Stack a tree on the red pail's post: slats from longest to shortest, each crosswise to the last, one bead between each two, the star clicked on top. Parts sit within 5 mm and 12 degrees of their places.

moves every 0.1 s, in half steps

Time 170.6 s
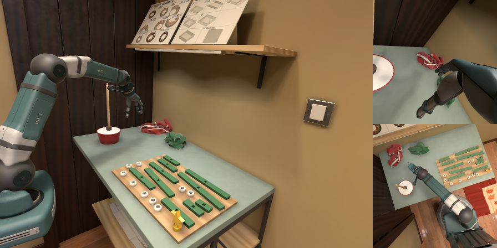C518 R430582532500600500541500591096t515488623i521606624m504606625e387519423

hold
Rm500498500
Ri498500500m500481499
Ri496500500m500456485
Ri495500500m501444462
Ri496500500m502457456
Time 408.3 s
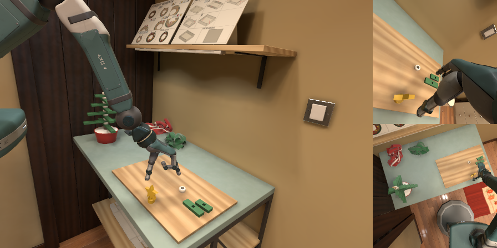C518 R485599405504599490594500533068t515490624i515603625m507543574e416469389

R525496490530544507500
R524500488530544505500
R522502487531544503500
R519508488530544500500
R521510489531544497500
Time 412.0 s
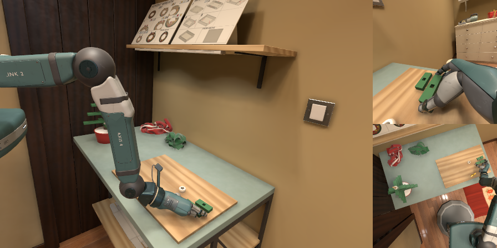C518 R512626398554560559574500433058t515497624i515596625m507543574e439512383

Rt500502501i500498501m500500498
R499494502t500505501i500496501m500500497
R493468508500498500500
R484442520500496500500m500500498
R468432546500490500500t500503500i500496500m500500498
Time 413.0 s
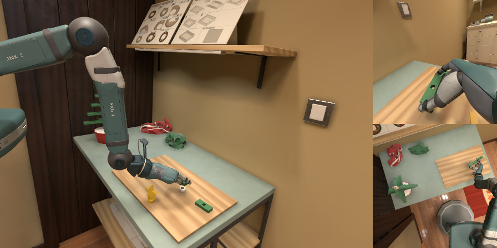C518 R496610420544560567584500445057t515497624i515595625m507543569e432495395

R438540592500478500500
R443554585500480500500
R455566562499484502500
R472568541497488503500
R488544521485488507500
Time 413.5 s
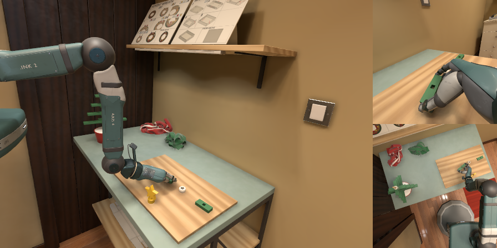C518 R483624438533562572591500459057t515497624i515595625m507543569e432506407

R500514511474486512500
R504494506468482512500t500504501
R505494504466480511500
R507494503466478511500
R507494503469478510500
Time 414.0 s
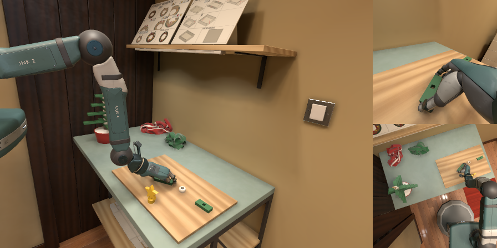C518 R483626439516581557596500473057t516497625i515595625m507543569e430499407

R505496504469476508500
R505496504470474506500
R505496504471472504500
R505498504471472502500
R507498505472470500500
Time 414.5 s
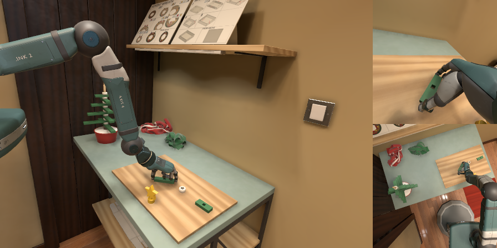C518 R484626439501594535600500496057t516497625i515595625m507543569e428494407

R505498504475470499500
R504498506475470497500t499505500i501496501
R502498505475470497500
R504498506476468495500
R504500506477468494500
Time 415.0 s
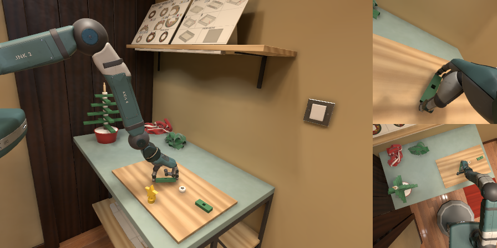C518 R485625440497599515598500521057t515498624i516596625m507543569e427493408

R502500505479468492500
R500500506479468492500
R500500506480468490500
R500500506480468490500
R500500504481468489500
